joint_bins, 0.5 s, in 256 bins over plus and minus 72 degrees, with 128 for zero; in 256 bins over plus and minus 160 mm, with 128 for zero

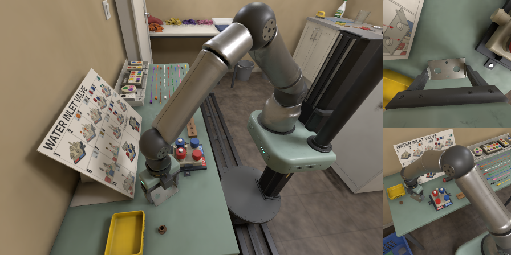R joints -21 44 7 90 -7 47 89, 556 255 837, 0 0 -100, -85 -53 0, 89. Torso joints 481. Base. Camera 515 555 1379, -11 -73 -67, -99 13 3

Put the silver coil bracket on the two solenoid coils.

135 116 135 132 125 137 103 193 128 128 128 128
